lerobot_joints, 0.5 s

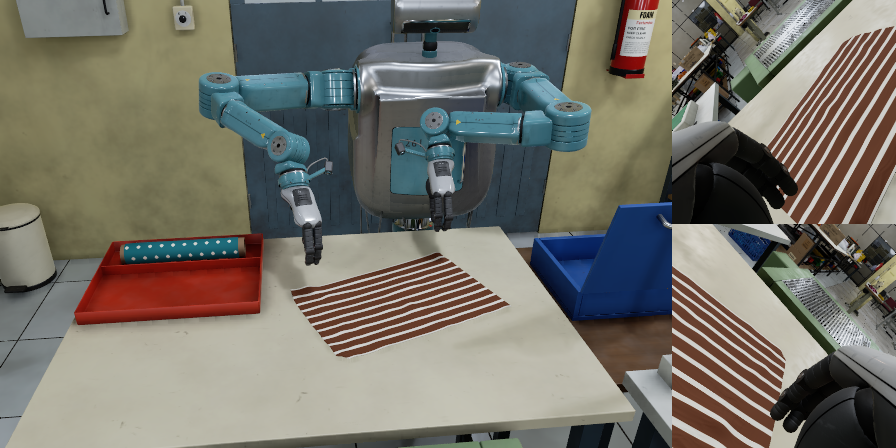R joints 118 74 -119 117 62 -46 46, 514 -328 93, 5 1 -100, 98 18 5, 33, tips 15 23 125, 21 71 126, 4 71 126. L joints 96 5 -95 120 47 -104 112, 402 -36 93, 6 0 -100, -100 -1 -6, 33, tips 15 -23 124, 21 -70 125, 4 -70 125. Torso joints 271. Base. Camera 1532 -347 685, -89 6 -46, 8 100 -2
{"right_j1.pos": 117.9, "right_j2.pos": 73.8, "right_j3.pos": -119.1, "right_j4.pos": 117.1, "right_j5.pos": 61.6, "right_j6.pos": -46.2, "right_j7.pos": 45.6, "right_grip.pos": 34, "right_thumb_x.pos": 15.1, "right_thumb_y.pos": 23.0, "right_thumb_z.pos": 124.5, "right_index_x.pos": 20.8, "right_index_y.pos": 70.7, "right_index_z.pos": 125.7, "right_middle_x.pos": 4.4, "right_middle_y.pos": 70.7, "right_middle_z.pos": 125.6, "left_j1.pos": 95.7, "left_j2.pos": 5.4, "left_j3.pos": -95.2, "left_j4.pos": 120.3, "left_j5.pos": 47.3, "left_j6.pos": -104.3, "left_j7.pos": 112.2, "left_grip.pos": 34, "left_thumb_x.pos": 15.0, "left_thumb_y.pos": -22.8, "left_thumb_z.pos": 124.2, "left_index_x.pos": 21.5, "left_index_y.pos": -70.5, "left_index_z.pos": 124.8, "left_middle_x.pos": 4.1, "left_middle_y.pos": -70.2, "left_middle_z.pos": 125.0, "t1.pos": 270.9, "forward.pos": 0.0, "left.pos": 0.0, "turn_left.pos": 0.0}

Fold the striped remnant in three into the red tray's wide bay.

{"right_j1.pos": 118.8, "right_j2.pos": 73.1, "right_j3.pos": -118.6, "right_j4.pos": 116.5, "right_j5.pos": 63.5, "right_j6.pos": -47.3, "right_j7.pos": 44.8, "right_grip.pos": 34, "right_thumb_x.pos": 15.6, "right_thumb_y.pos": 22.4, "right_thumb_z.pos": 124.5, "right_index_x.pos": 20.8, "right_index_y.pos": 71.5, "right_index_z.pos": 125.7, "right_middle_x.pos": 4.4, "right_middle_y.pos": 70.6, "right_middle_z.pos": 125.7, "left_j1.pos": 96.5, "left_j2.pos": 6.2, "left_j3.pos": -94.0, "left_j4.pos": 120.2, "left_j5.pos": 48.7, "left_j6.pos": -103.7, "left_j7.pos": 110.6, "left_grip.pos": 34, "left_thumb_x.pos": 15.4, "left_thumb_y.pos": -22.5, "left_thumb_z.pos": 123.6, "left_index_x.pos": 21.2, "left_index_y.pos": -70.5, "left_index_z.pos": 124.7, "left_middle_x.pos": 4.1, "left_middle_y.pos": -70.2, "left_middle_z.pos": 125.1, "t1.pos": 271.6, "forward.pos": -0.2, "left.pos": -0.2, "turn_left.pos": 0.0}
